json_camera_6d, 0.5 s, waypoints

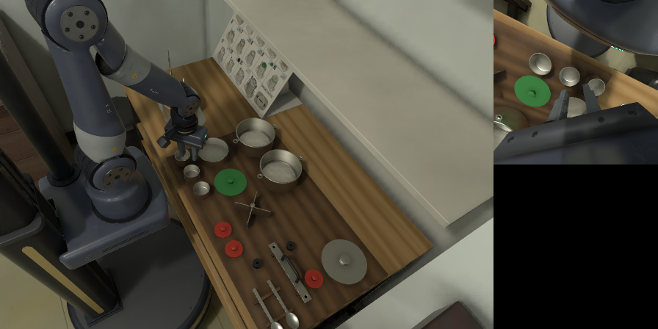R -175 -32 1009, -7 58 81, -95 -30 13, 30. Base. Camera 907, 7 -59 -80
{"arm": {"position": [-0.175, -0.032, 1.009], "rotation": [-0.318, 0.758, -0.570, -0.945, -0.298, 0.131], "gripper": 0.030}, "base": [0.000, 0.000, 0.000]}

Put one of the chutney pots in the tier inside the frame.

{"arm": {"position": [-0.139, 0.052, 0.992], "rotation": [-0.507, 0.676, -0.534, -0.860, -0.442, 0.256], "gripper": 0.030}, "base": [0.000, 0.000, -0.001]}
